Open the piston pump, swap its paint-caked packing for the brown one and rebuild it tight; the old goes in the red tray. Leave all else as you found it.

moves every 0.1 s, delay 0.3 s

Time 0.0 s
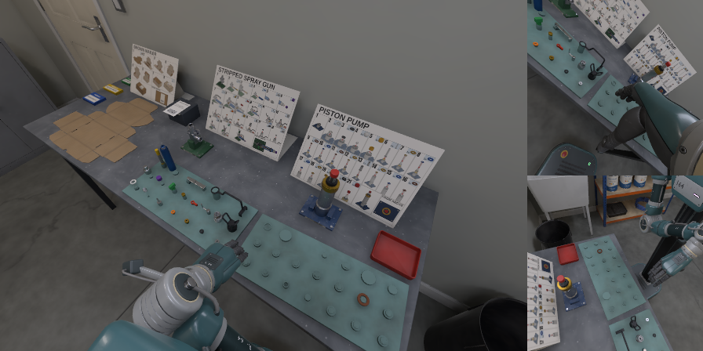C549 R476636297500600501539500592096t515488623i521606624m504606625r487607622l472604602e527632236 E524550

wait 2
Ri501500500r500489501l500498501
Ri502500500m501500500r500458494l502476507
Ri502500500m502500500r502437467l506446496
Rm502500500r503450448l507439468
Rr502477457l505462455
Rl501489465
Rl500500486
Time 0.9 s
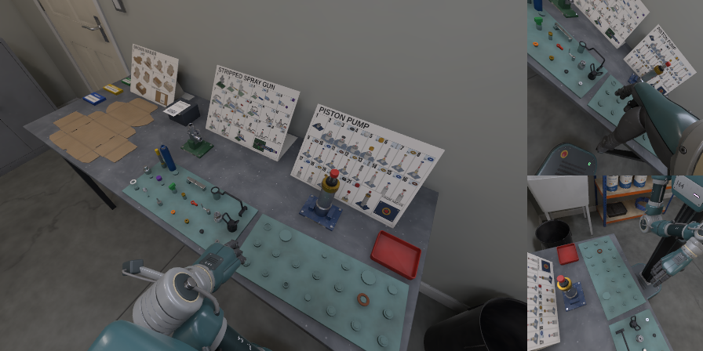C549 R476636297500600501539500592096t515488623i523605624m505606625r488550602l476562605e527632236 E524550

Ri501498501r500501495l500501494
Rt500506501i500491501m500494500
R500499499t500511501i500486501m500488500
Rt500511501i500488500m500488500
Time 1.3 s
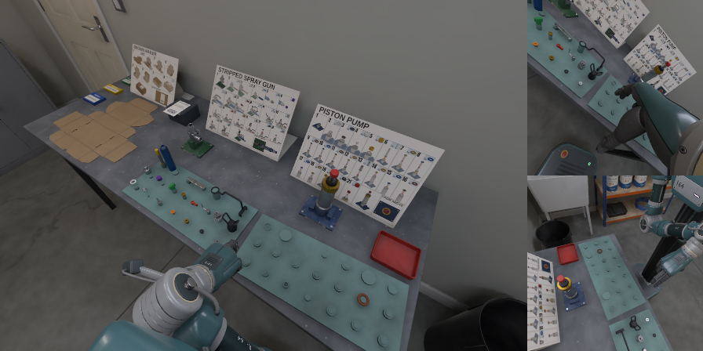C549 R476636297500600501539500592096t515488623i523606624m506606625r490539570l478538563e527632236 E524550

Rt500512500i500490500m500488500
Rt500513500i500489500m500488500
R499500500t500512500i500489500m500488500
Rt500513500i500489500m500488500
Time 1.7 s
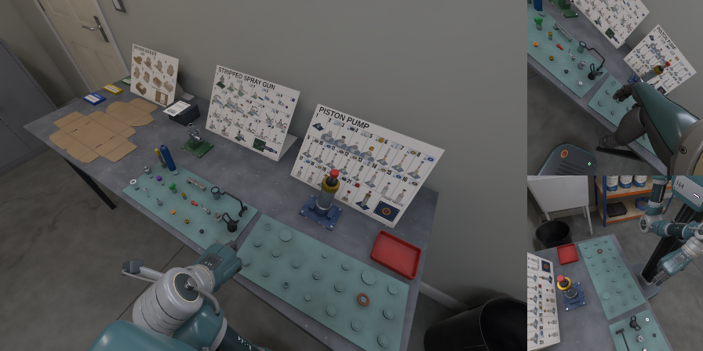C549 R477636297500600501539500592079t515499624i523591625m506594625r490540566l478539560e527632236 E524550

R500497500t500505500i500499500m500498500l501500499
R500491499t501518498i499492499m500492498r500500498l501500498e500491500
R500483499t500501500i500498500m500496500r500500499l501500500e500482500
R499478500t500505499i500495499m500496499e500478500
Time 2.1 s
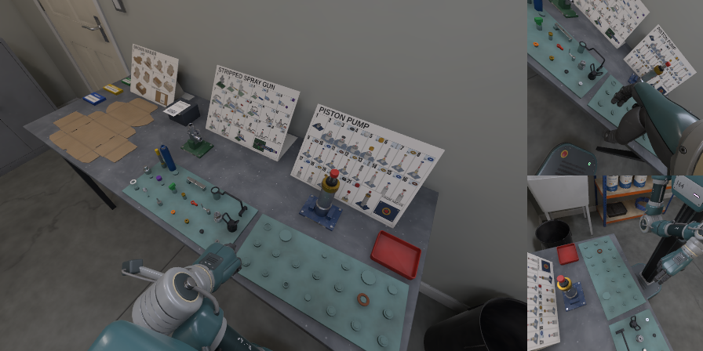C549 R476635297500600500539500592048t515515624i523577626m506579625r490540566l479539560e527632236 E524550

R500479500t499495501i501501500m500500501r500500501l500500501e500479500
R500484499e501482499
R500493499e501490499
hold
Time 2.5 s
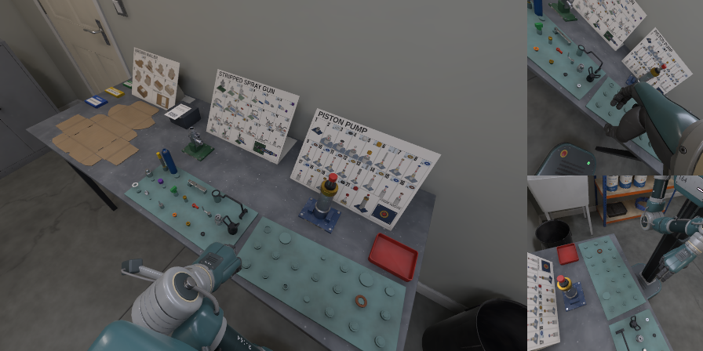C549 R476635297500600501539500592039t515521624i523573625m506575625r490540566l479539560e527631237 E524550

hold
hold
hold
E493501
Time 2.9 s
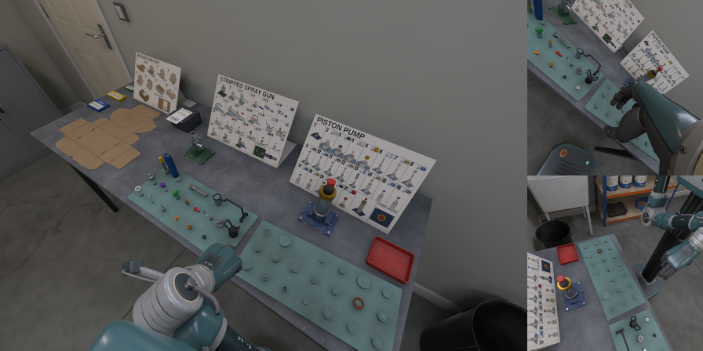C549 R477636297500600500539500592043t515518625i524575625m506576625r490540566l479539560e527632236 E524550

E471504
E439508
E407512
E388515
E387515
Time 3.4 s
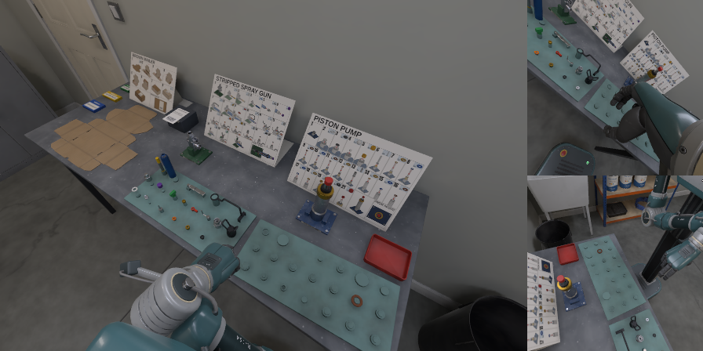C550 R470635294500600500530500596043t515518625i524575625m506576625r490540566l479539560e526632239 E518551

E406513
E439508
hold
hold
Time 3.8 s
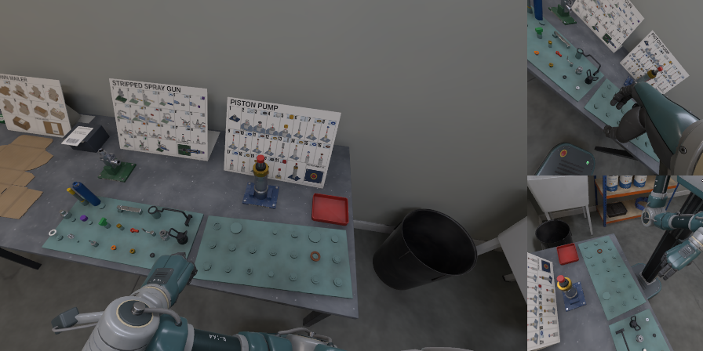C553 R448634276500600500489500599043t515518625i524575625m506576625r490540566l479539560e522631249 E494554

hold
hold
hold
hold
